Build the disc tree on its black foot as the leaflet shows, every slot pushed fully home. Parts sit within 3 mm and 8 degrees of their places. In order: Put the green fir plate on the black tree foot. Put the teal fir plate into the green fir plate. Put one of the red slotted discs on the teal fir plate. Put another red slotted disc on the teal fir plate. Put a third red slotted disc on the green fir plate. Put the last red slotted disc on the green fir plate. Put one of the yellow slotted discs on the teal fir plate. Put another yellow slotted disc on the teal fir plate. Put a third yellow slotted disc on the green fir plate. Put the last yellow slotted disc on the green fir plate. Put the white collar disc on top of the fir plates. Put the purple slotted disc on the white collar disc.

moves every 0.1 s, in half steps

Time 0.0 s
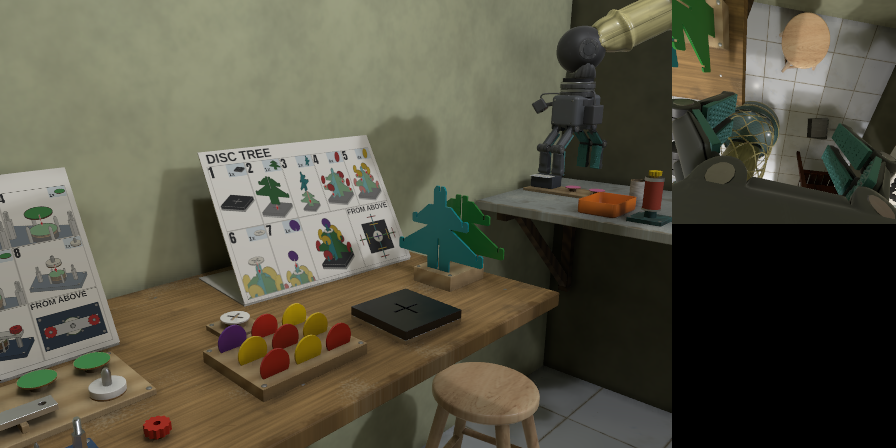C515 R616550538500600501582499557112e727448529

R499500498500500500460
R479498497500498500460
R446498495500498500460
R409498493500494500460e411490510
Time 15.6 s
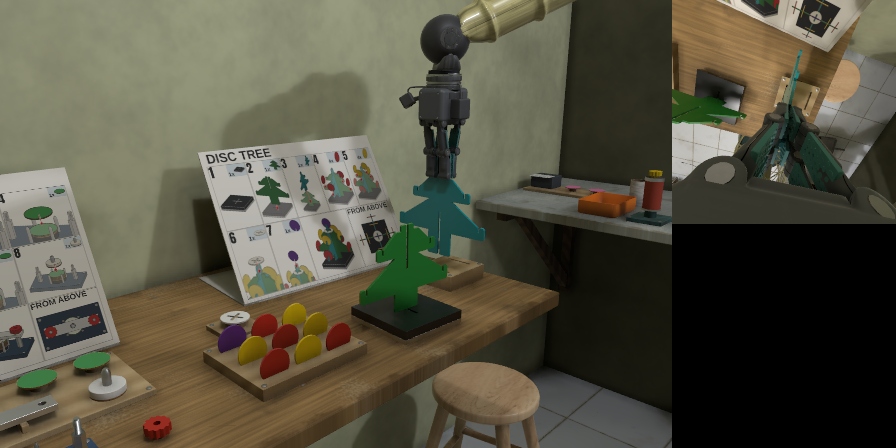C515 R548543521500600500573500569003e662445522

R489392479e514470470
R478404455500502500500e495470460
R468422433500504500500e479472454
R460440416500506500500e466474448
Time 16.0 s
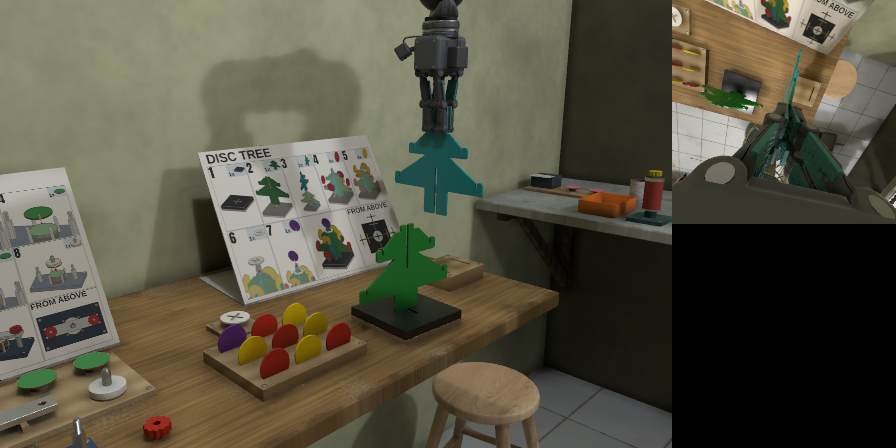C515 R544522512500600500574500567003e662438514

R453456406500506500500e457478445
R453464402500506500500e454482444
R453466402e454484444
R455466403500504500500e456488443
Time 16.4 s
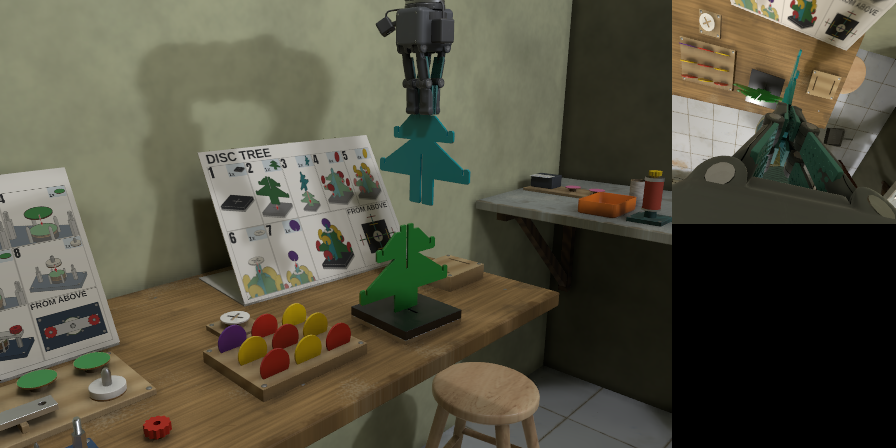C515 R534513491500600500576500564003e653434501

R455470405498504501500e456490443
R466496429498502501500e465498461
R484530465e478504488
R497536492e491506504
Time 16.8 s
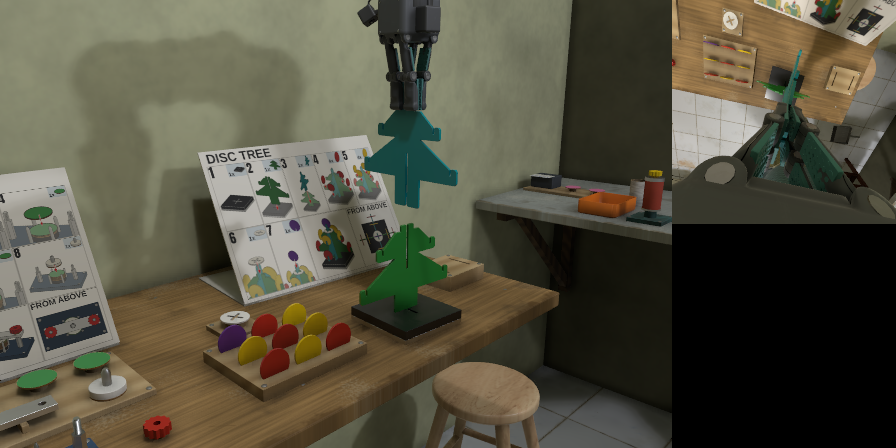C515 R527513476500600500578500563003e645433493

Re496502505
hold
hold
hold
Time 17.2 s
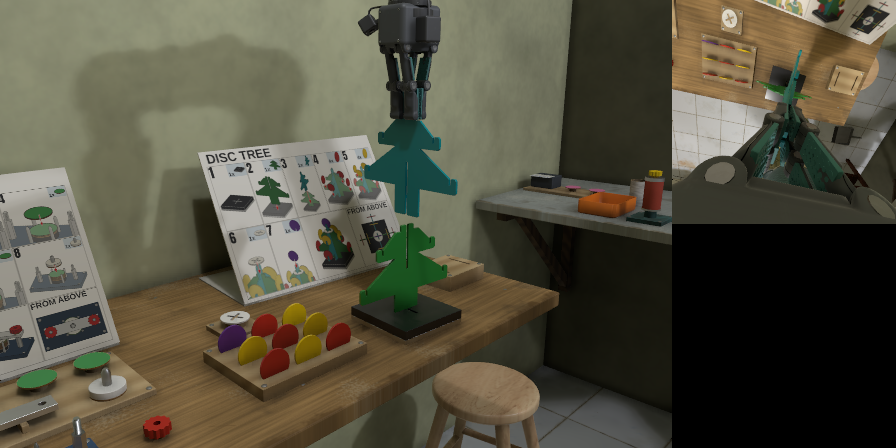C515 R527515476500600500578500563003e645433493

R499500503500502500500
R500500500
hold
hold
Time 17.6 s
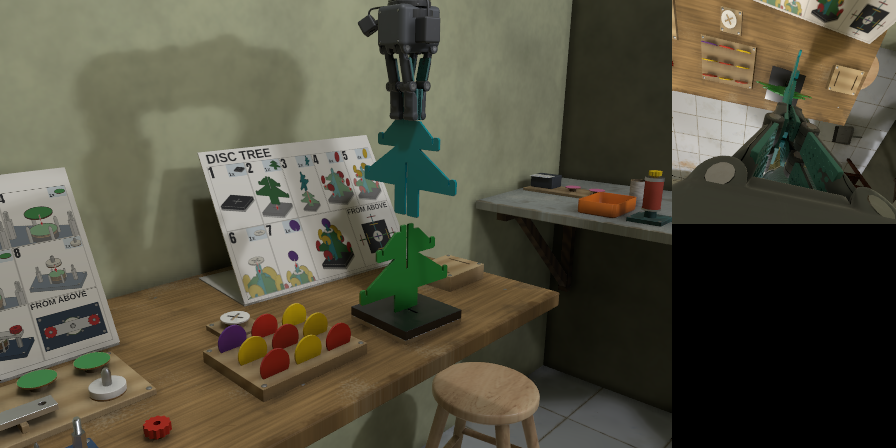C515 R527515476500600500578500562003e645433493

hold
R501502502
R501506502500498500500
R501512502
R500518500
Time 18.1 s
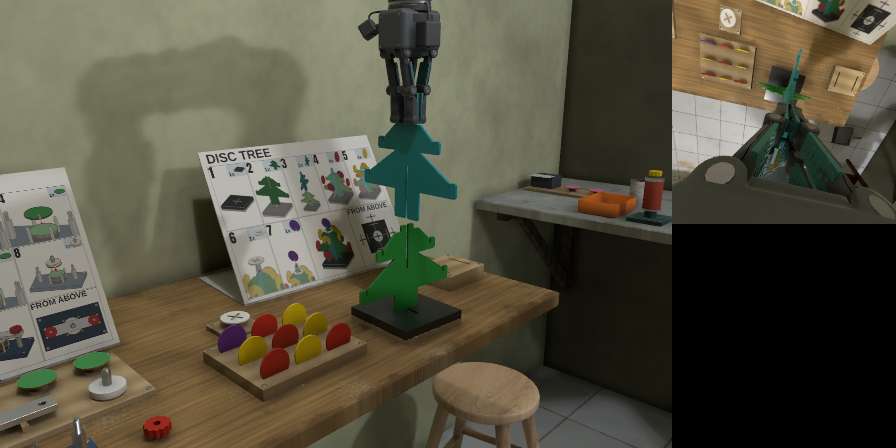C515 R528517477500600500578500563003e645434494

R501526497
R501532497
R500540500e491510508
R500544500e489512512
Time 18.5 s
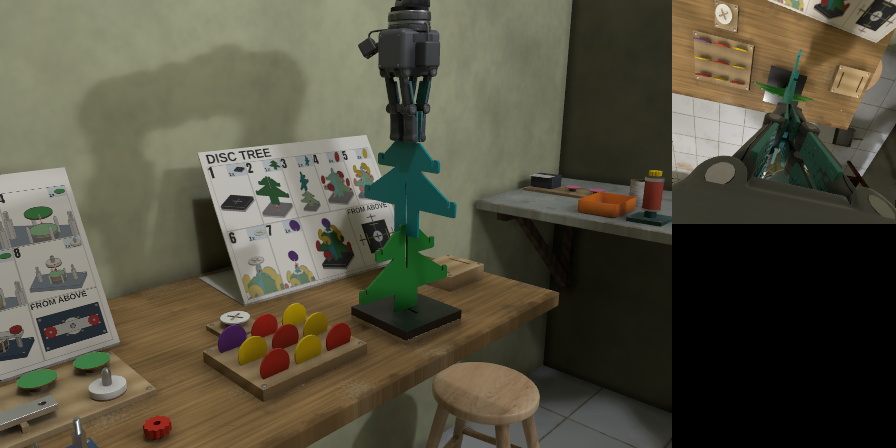C515 R528525477500600500578500563003e643435494

R500546500e488512508
R500544500e489510505
R501542497e489510505
R500540500e489508505
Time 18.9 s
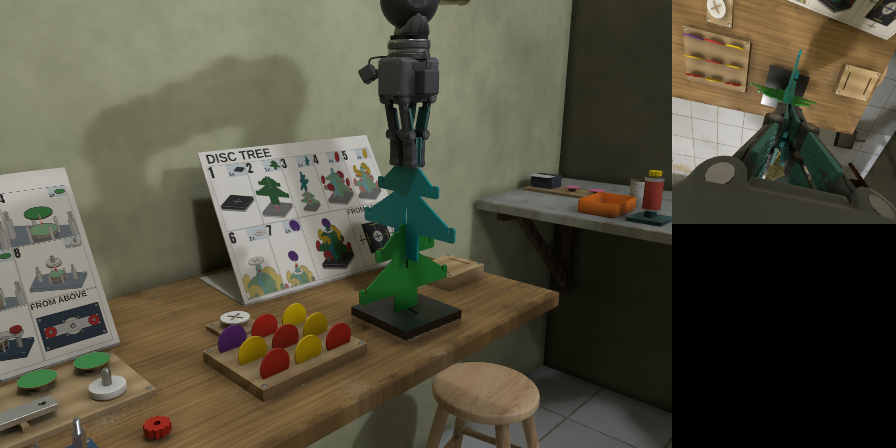C515 R528534476500600500578500563003e640437496

R500536500e491508504
R500528500e492506503
R502520499e494504502
R502514499e494502502
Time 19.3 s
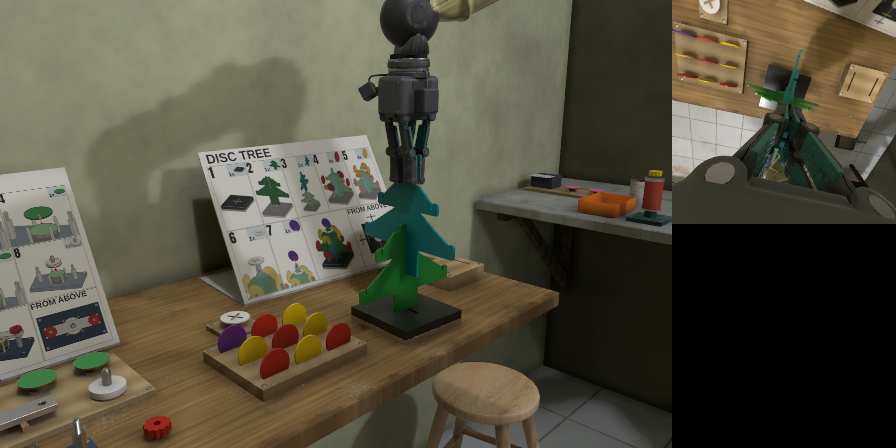C515 R528540477500600500578500563003e638439497

R500508500e497502502
R500502500
hold
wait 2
R500508500
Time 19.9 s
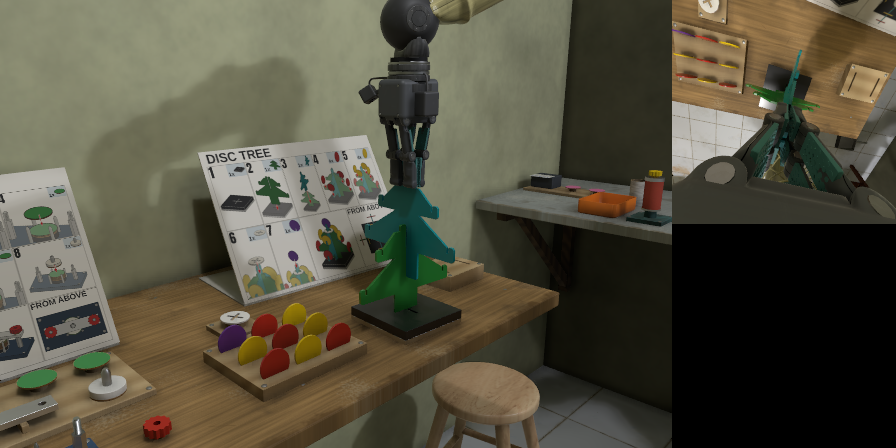C515 R528541477500600500578500563003e638439497

R500516500500502500500
R500526500
R500532500
R500538500
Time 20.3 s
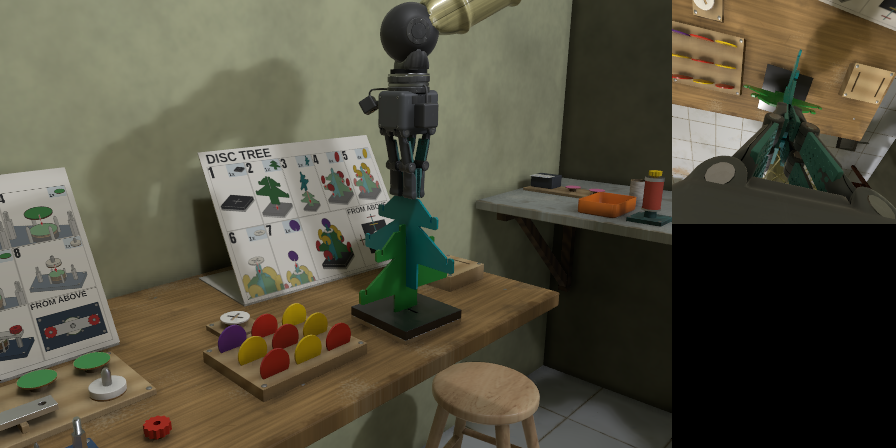C515 R528546477500600500578500562003e636440497

R500538500e487512506
R499536498e487512506
R500530500e489510502
R500524500e490506499
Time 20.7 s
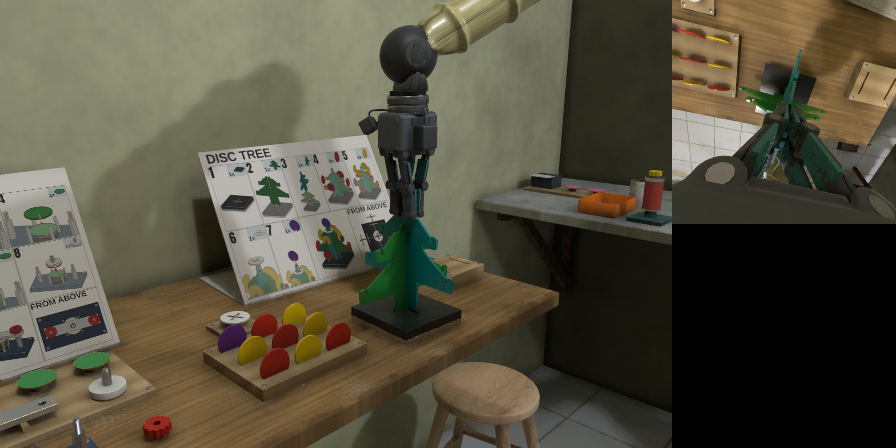C515 R528554477500600500578500562003e634443498

R500520500e493506500
R500518500e493504500
R500516500e494504502
R500510500e496504501
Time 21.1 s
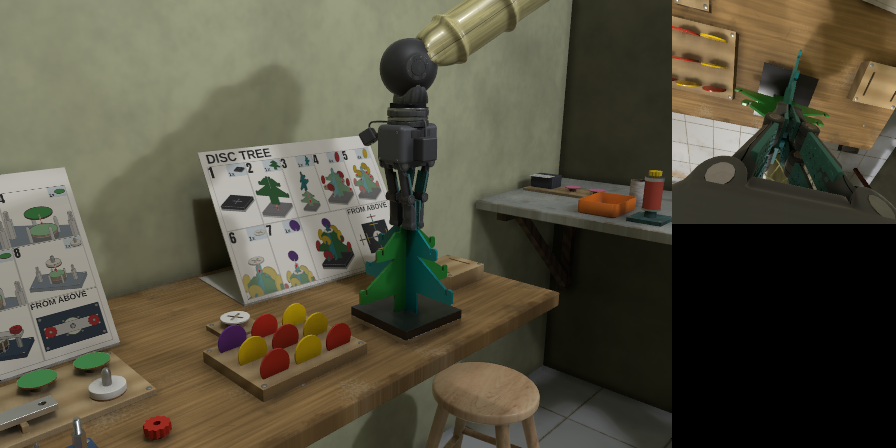C515 R528558476500600500578500562003e632444498

R500508500e497504499
R500506500e497502499
hold
hold
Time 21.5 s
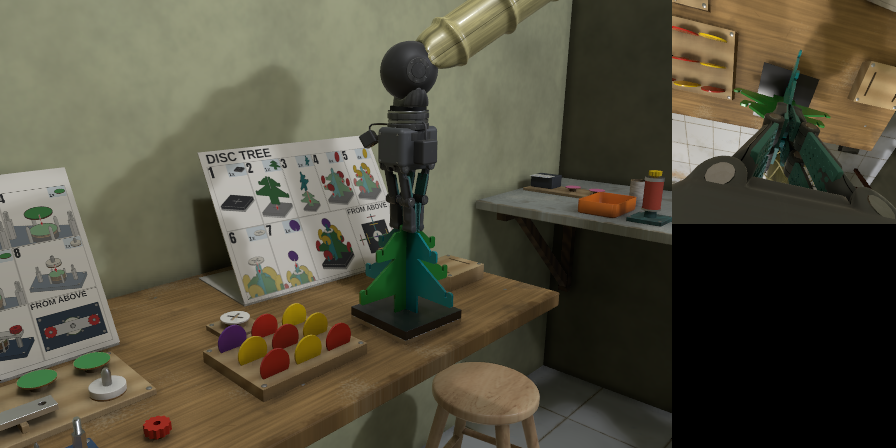C515 R528559476500600500578500562003e632444498

hold
R500500500
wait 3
R500500500500500500516
hold
hold
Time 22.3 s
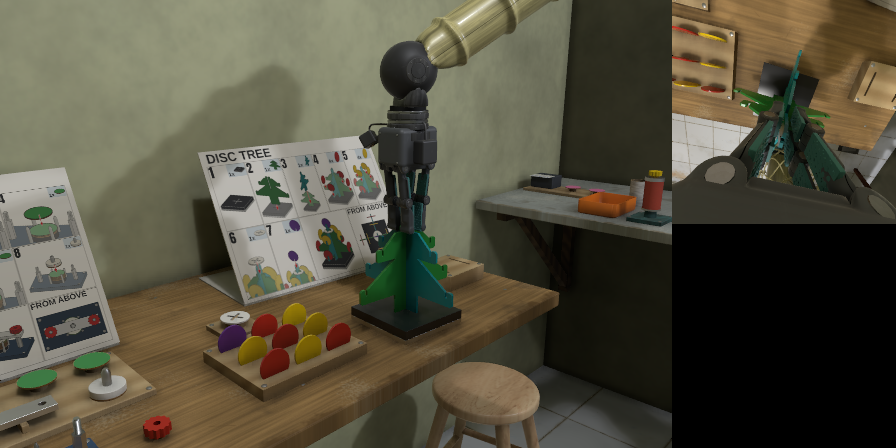C515 R528559477500600500578500562021e632444498

hold
R500490500
R500462500
R500438500
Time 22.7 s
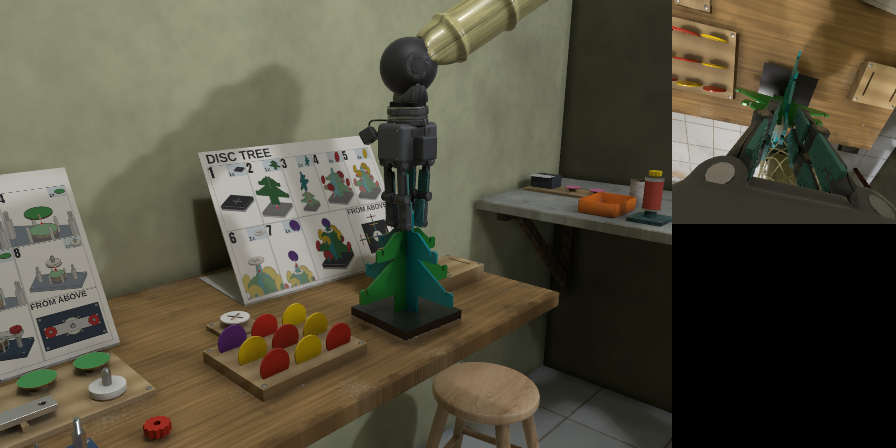C515 R527555477500600500578500562022e633443498

R502426499e526480495
R500438500e522484497
R500468500e511492498
Re502498499
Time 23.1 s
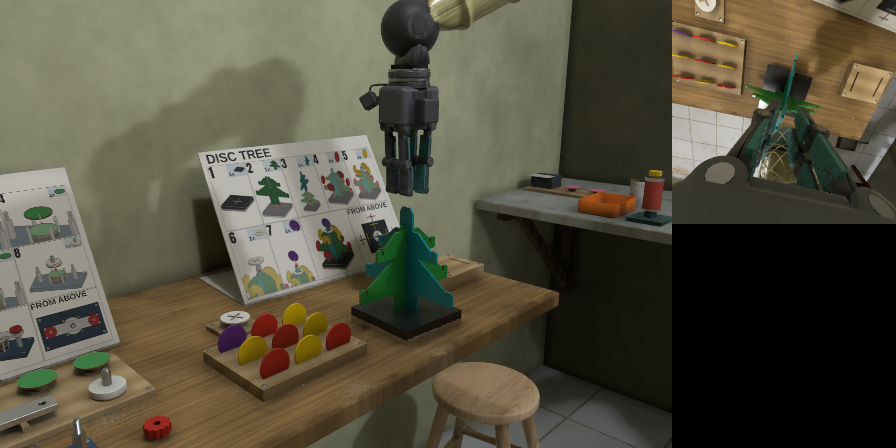C515 R528543477500600500578500562022e637439497

hold
hold
B500500503
B500500515
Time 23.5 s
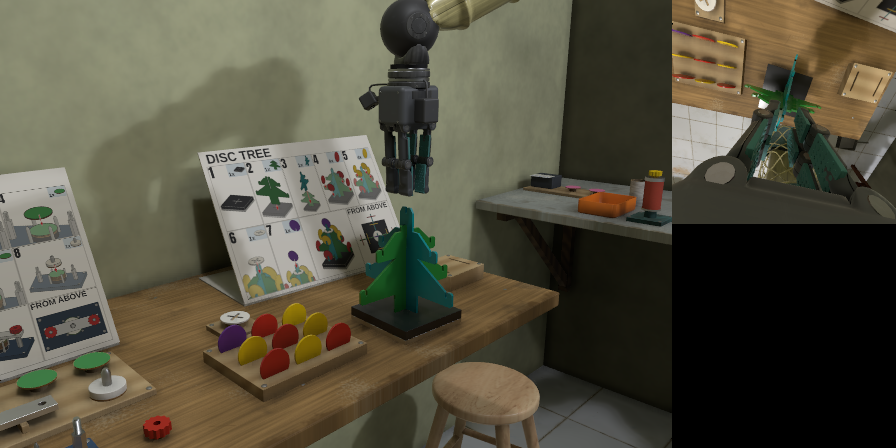C515 R528543476500600500578500563022e637439497

B500500533
R497500495 B500500548
B500500557
B500500558
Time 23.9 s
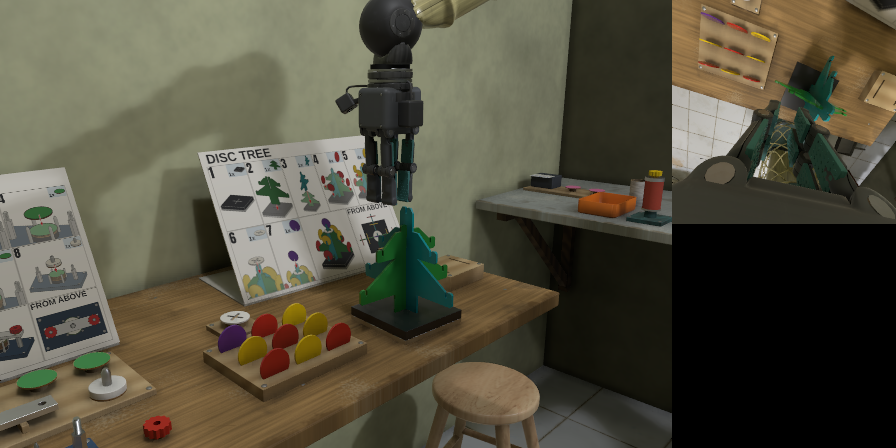C515 R518543458500600500569500572022e624439492

B500500552
B500500538
B500500519
R502498503
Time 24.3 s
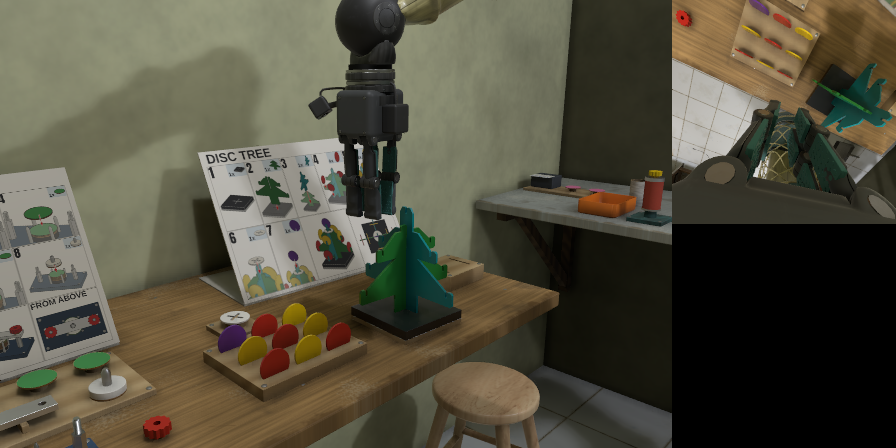C515 R511543440500600500561500579022e613439487

hold
R501500502
hold
hold
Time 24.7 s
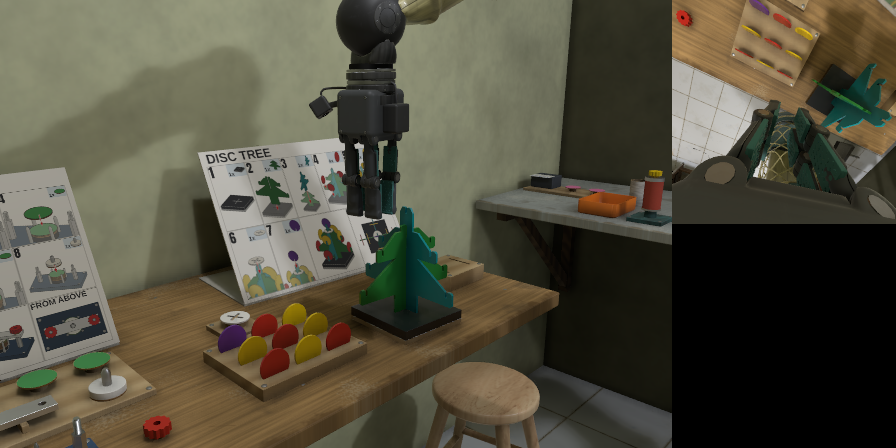C515 R512543441500600500561500579022e613439487

hold
hold
hold
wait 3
R491528504500480500500
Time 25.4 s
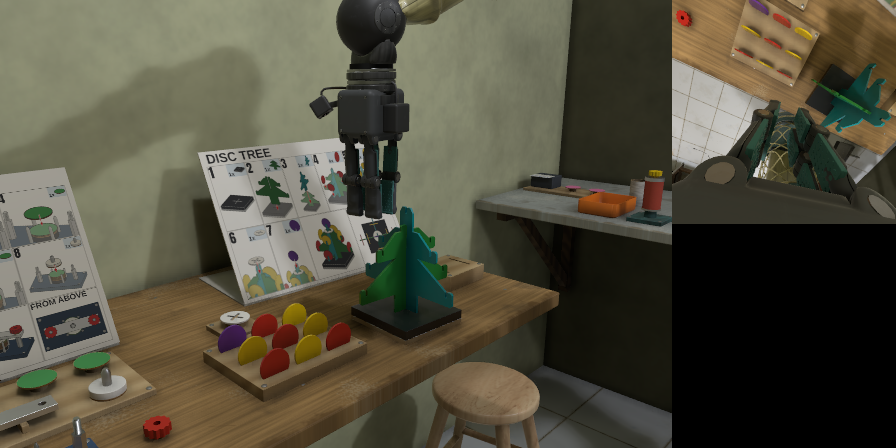C515 R512543441500600500561500579022e613439487

R483554507500456500500
R478568510500440500500
R478564510500434500500e458560549
R483560507501430502500e461564550
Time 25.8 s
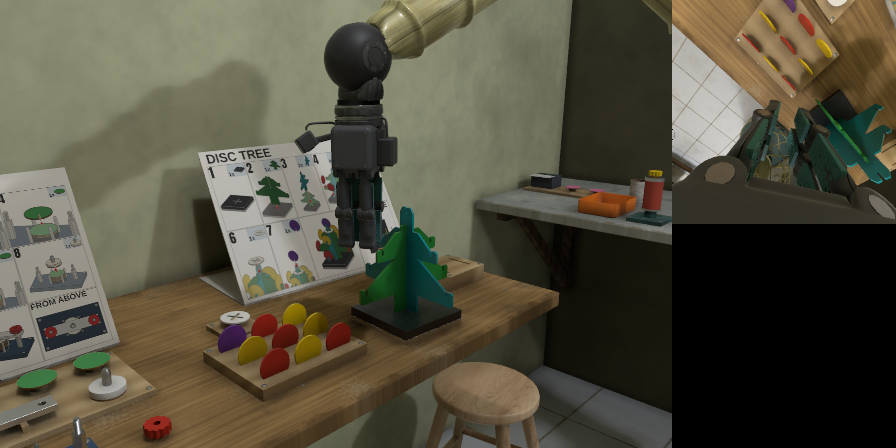C515 R507556443501600500525500597022e605450495

R482558509499428503500
R481558508498428501500
R481556508500428500500
R481562508501428502500e467564534
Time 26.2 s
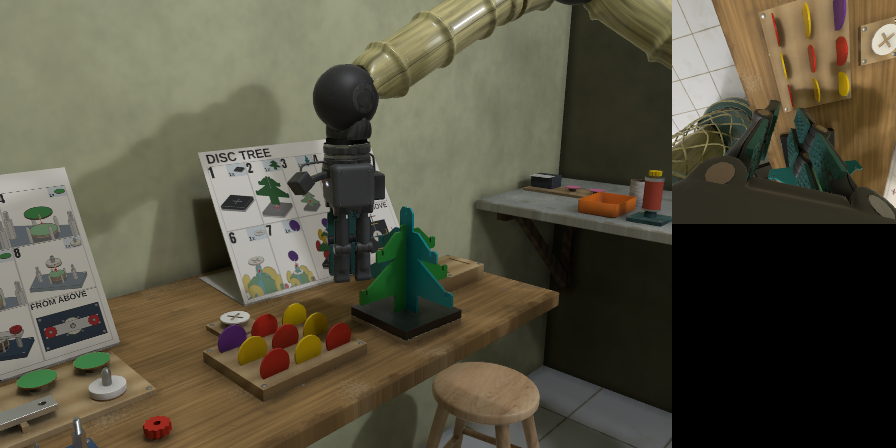C515 R503568445501600500471501596022e597463503

R481564508501432502500e468568535
R486562507501444502500
R491554504500458500500
R496532501498476501500
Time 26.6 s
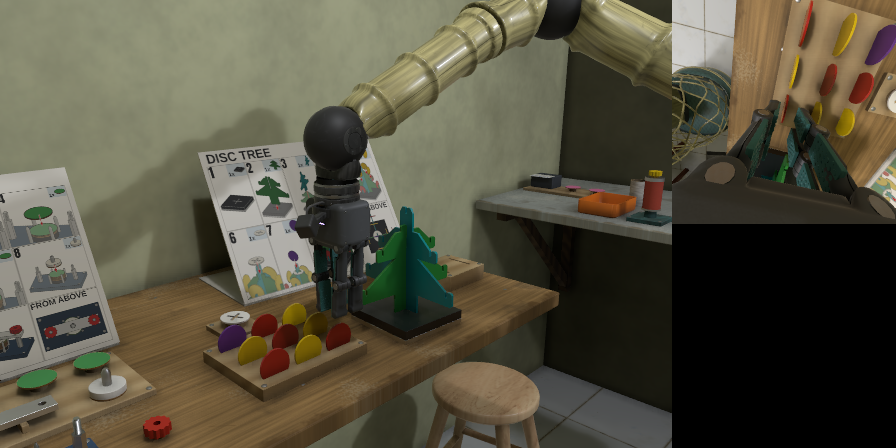C515 R500581446501600500434500575022e591476509

hold
hold
hold
hold
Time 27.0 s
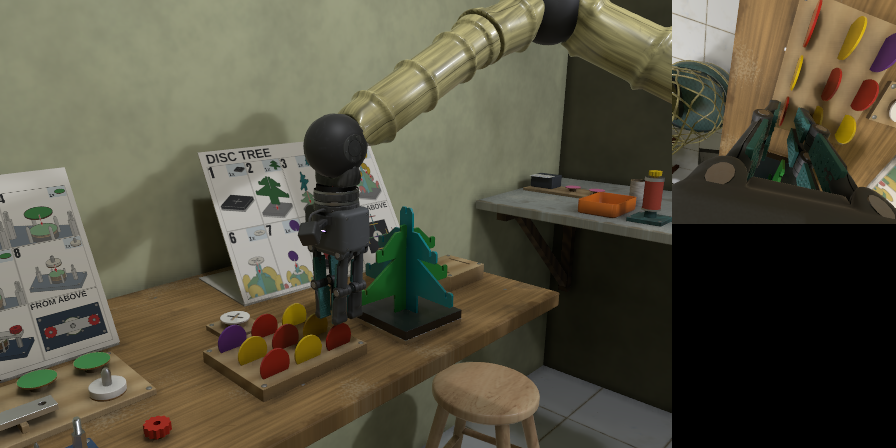C515 R500583446500600500431500573022e591477510

hold
hold
hold
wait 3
R498518497
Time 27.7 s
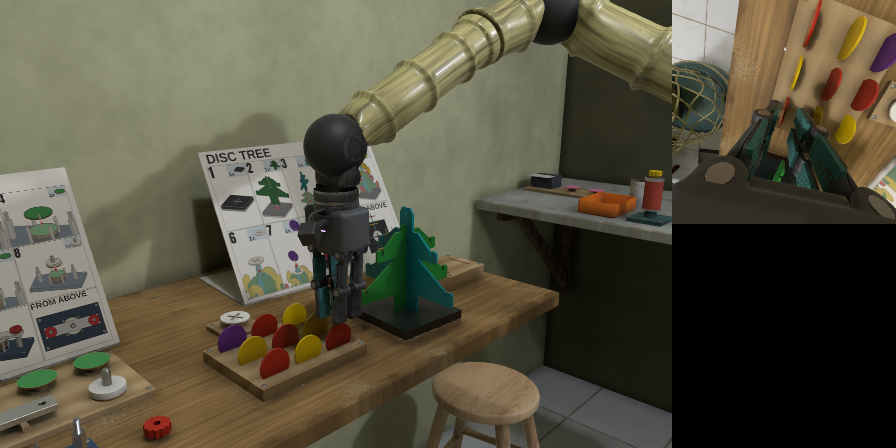C515 R500583446500600500431500573022e591477510

R497536495
R497542495e485520495
R498534497501502502500e489518498
R502520499
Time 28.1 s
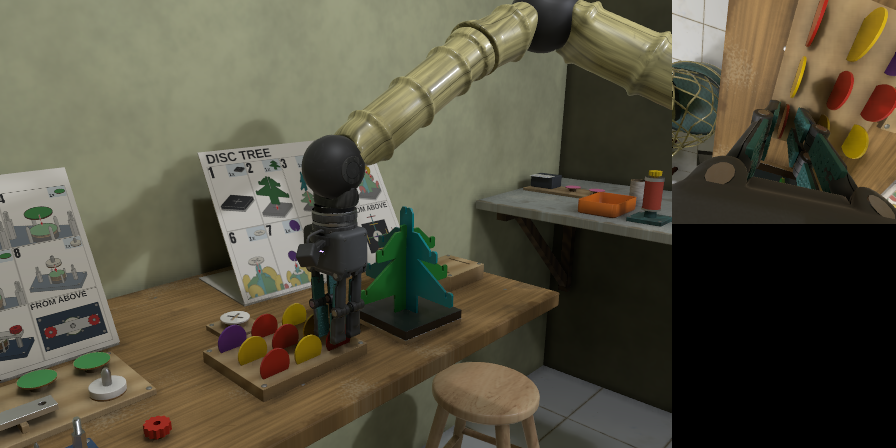C515 R499591445500600500432500573022e588481509

hold
hold
hold
hold
R500500500500500500478
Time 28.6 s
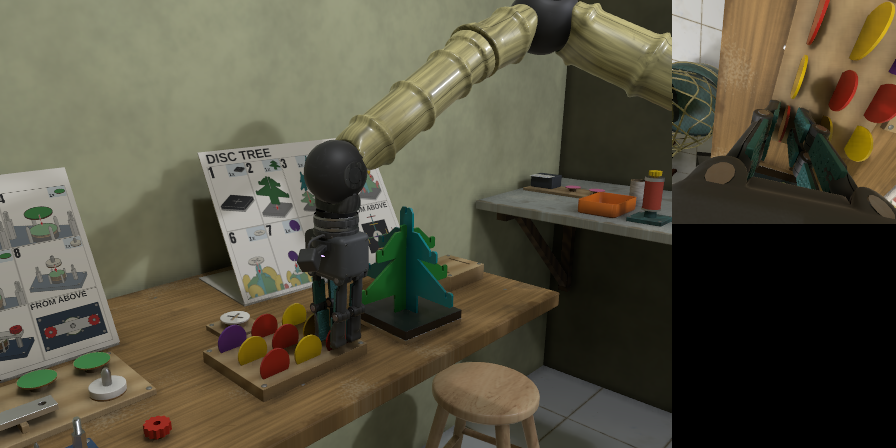C515 R499591445499600500432500573022e588481509

hold
hold
hold
hold
hold
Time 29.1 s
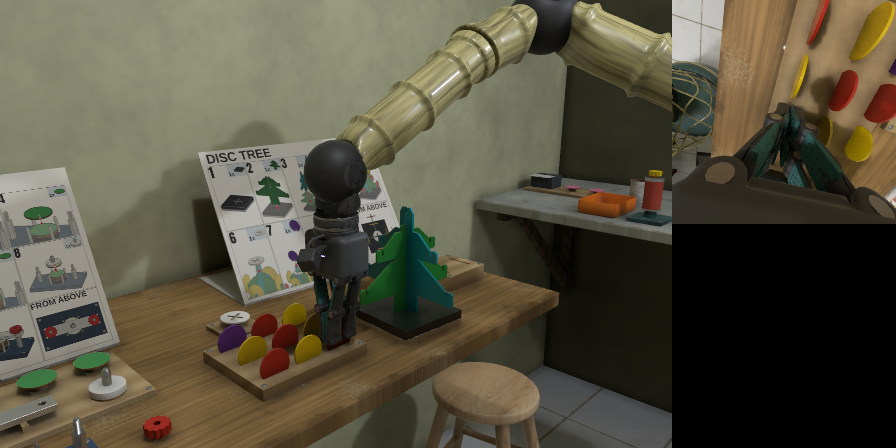C515 R499591445499600500432500573002e588481509

R499482498
R499452498
R500416500e523464502
R502388503e531456504
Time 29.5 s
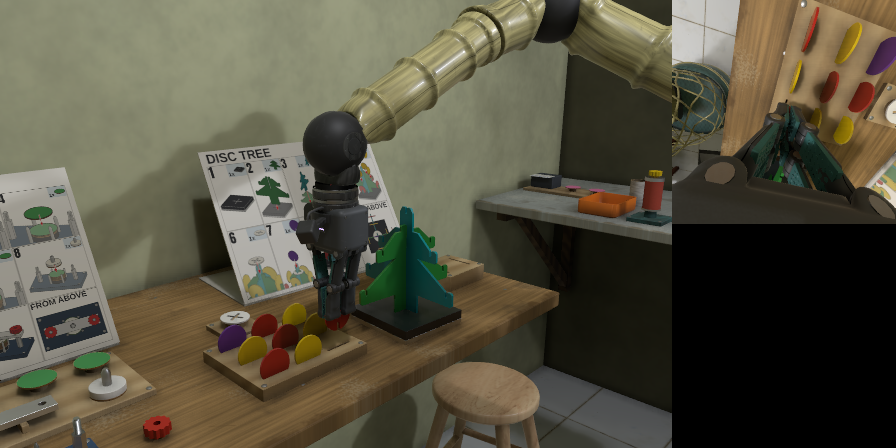C515 R499579445499600500432499573002e591476509

R506384520e540452510
R513392546501502497500e550456525
R522414577499504498500e557468544
R531442602499504498500e564480558
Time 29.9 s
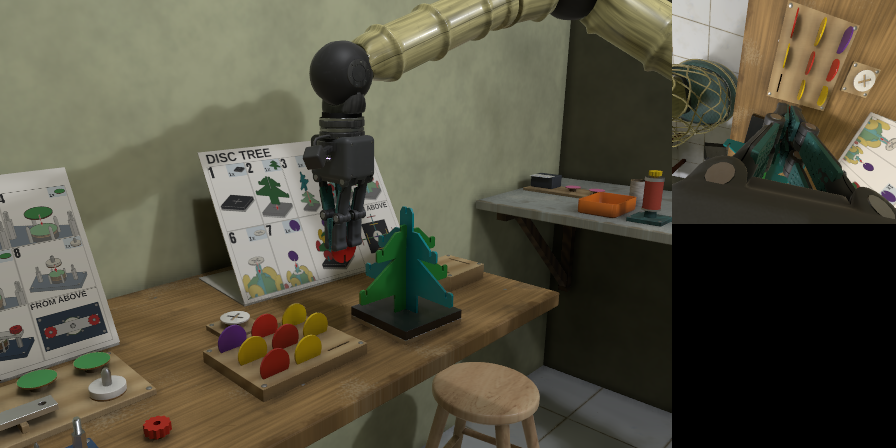C515 R503558457499600500433500575002e601467514

R534464614500504500500e568490563
R534470618502506499500e568492563
R537478619502506499500e565498560
R536492617502506499500e564504558
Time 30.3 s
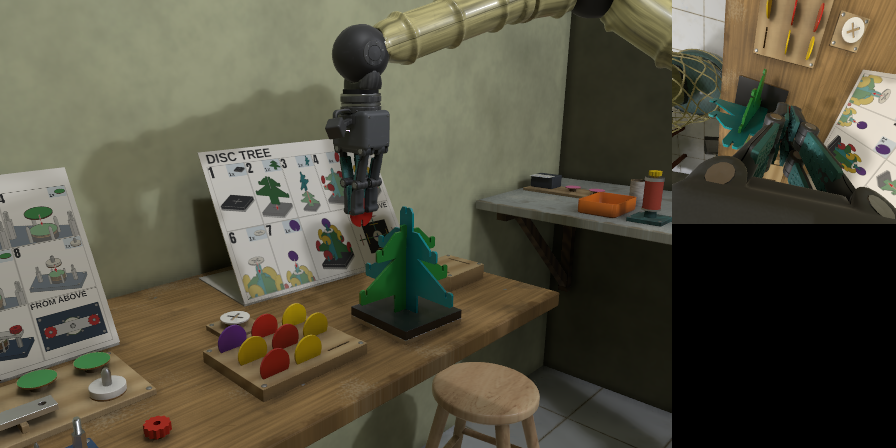C515 R510552483499600500436500577002e616465528

R530528597
R517574556
R507598522e487538520
R501584504
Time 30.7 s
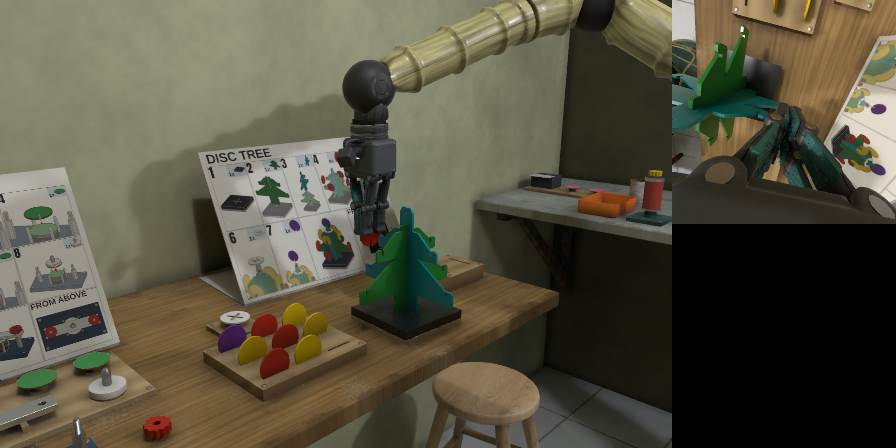C515 R514567494500600500437500578002e620471536

R501550502
R502518499
hold
R499500498
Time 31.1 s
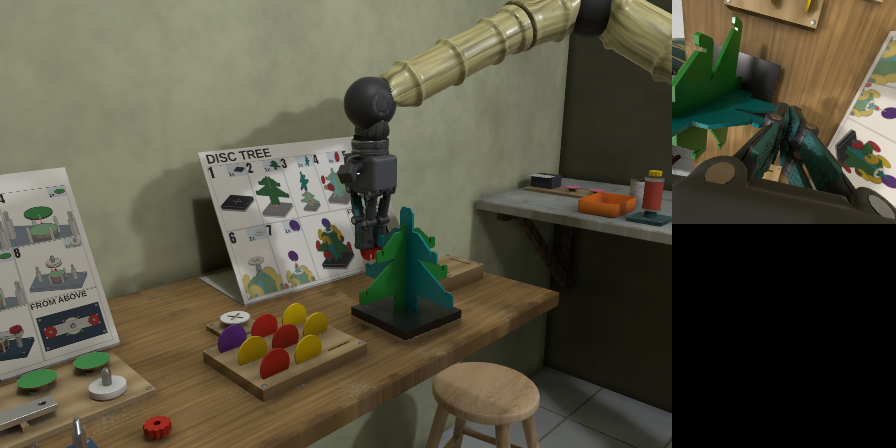C515 R514571494500600501437499578002e619473537

hold
R499500498
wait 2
R499500498
R500500500
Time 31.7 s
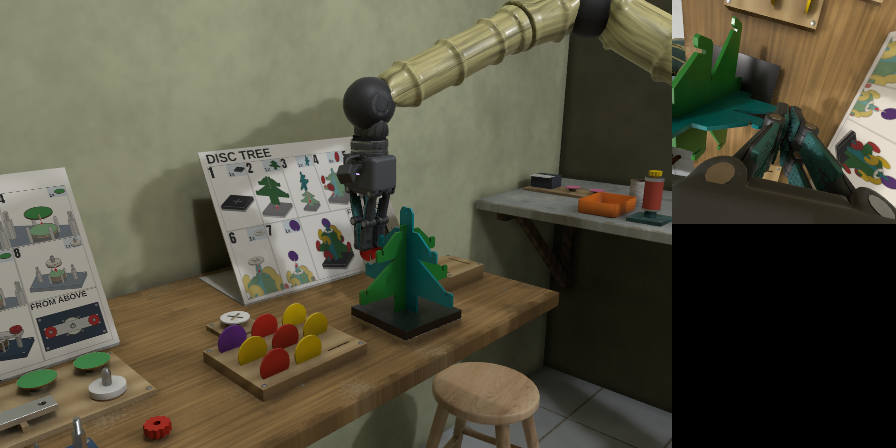C515 R513571494500600501437500578002e619473536

hold
hold
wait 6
R501502497500502500500
R499504496
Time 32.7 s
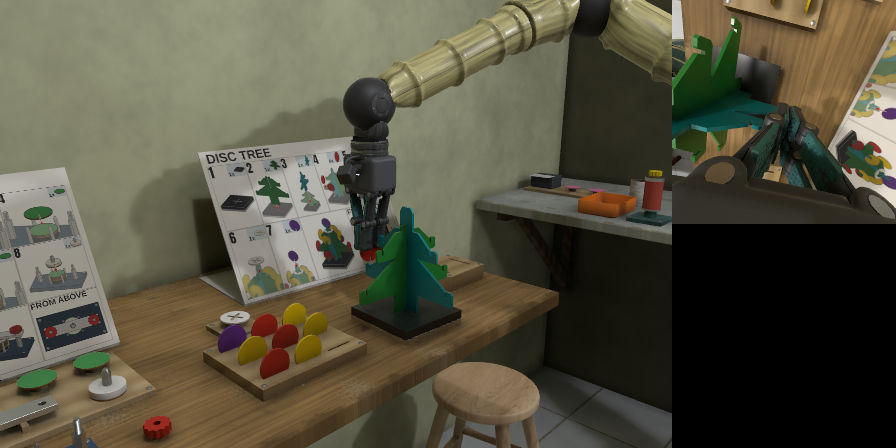C515 R514572493500600500438500578002e619473536

R499508496
R501510497
R500510500
R500510500
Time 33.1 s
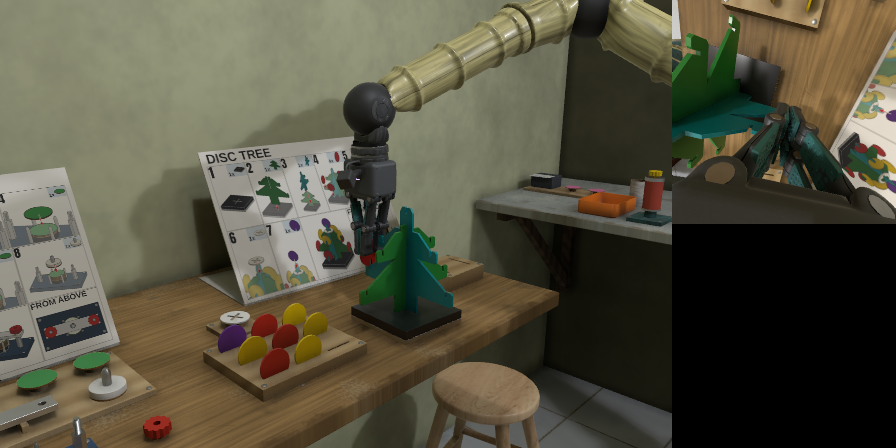C515 R514574493500600501438500578002e618474536

R500510500
R500510500
R500510500
R499510498
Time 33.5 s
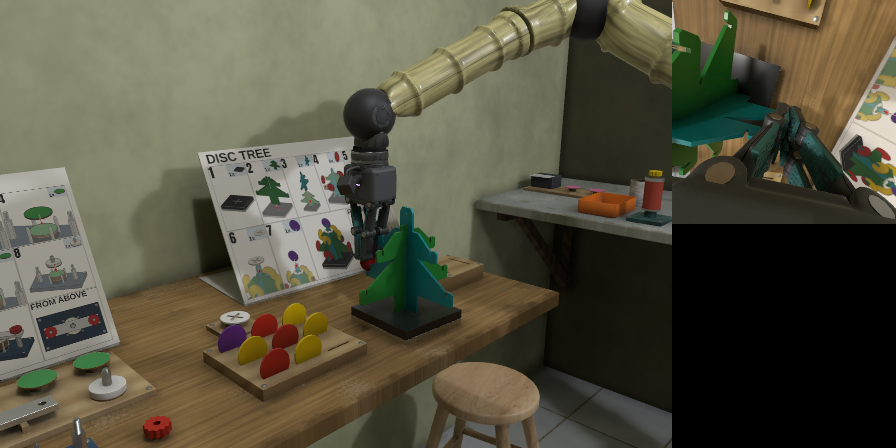C515 R514576493500600500438500578002e617475536

R499510498e497510507
R500508500
R500510500
R500510500
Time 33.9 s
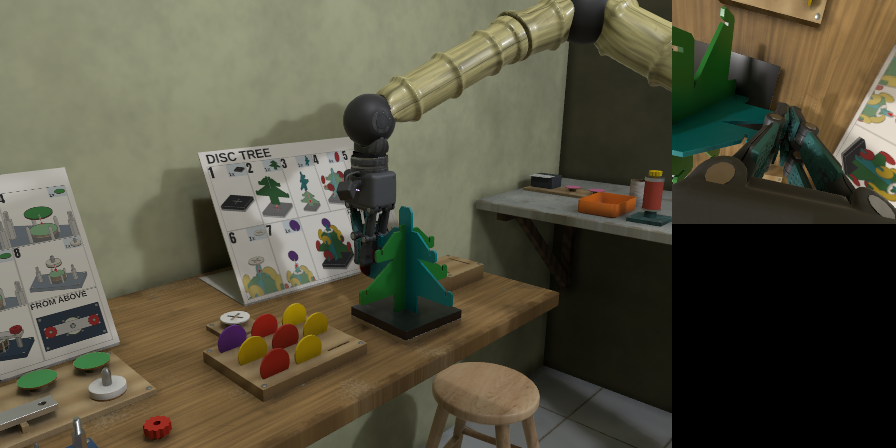C515 R513578493500600500438500578002e617476537

hold
hold
R502500499
hold
R501500497499500498516
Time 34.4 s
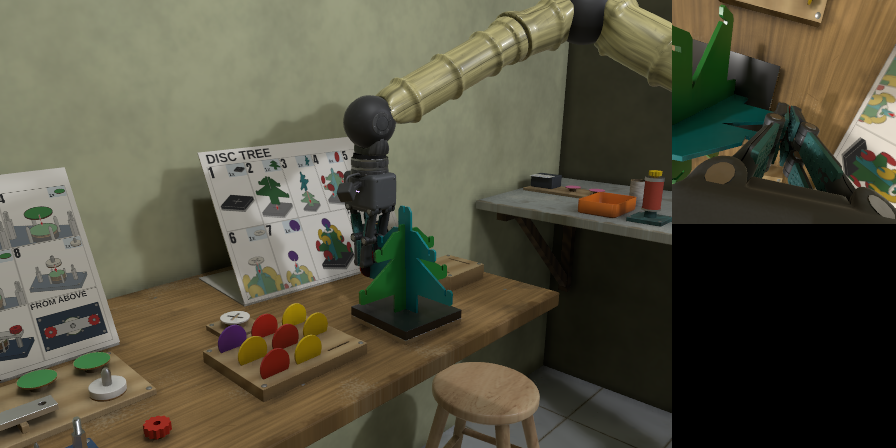C515 R513579493500600501438499578002e616476537

hold
R500502500500500500500
hold
R500496500
